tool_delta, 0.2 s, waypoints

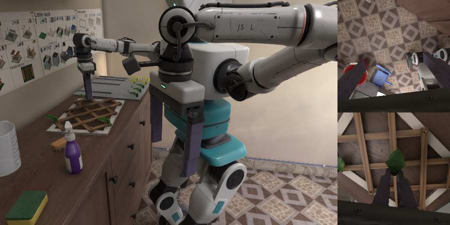R -372 420 1072, 1 100 0, -51 0 86, 13. L 16 291 429, 0 100 0, -50 0 87, 128. Base. Camera 529, 2 42 91, 100 -4 0

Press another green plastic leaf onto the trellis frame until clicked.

R541460508499500491487 L499500500500500500500 B500500500
